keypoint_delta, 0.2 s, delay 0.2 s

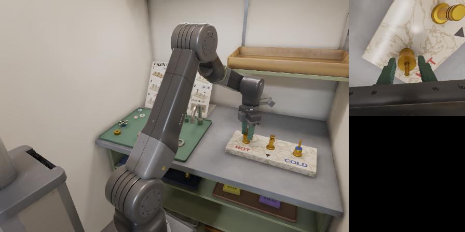R 290 539 810, 0 100 0, 19 0 -98, 42. Camera 609, -3 47 88, 100 6 0

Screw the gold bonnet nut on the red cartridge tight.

R500500500491501476508501522
